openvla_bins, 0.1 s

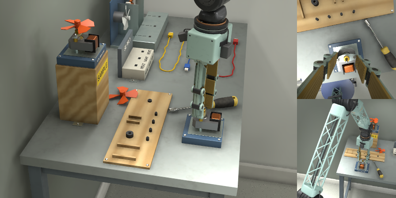R 158 16 1404, -2 85 52, 50 -44 74, 57. Camera 841, 2 -85 -52

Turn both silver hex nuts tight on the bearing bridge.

128 128 127 129 101 112 96
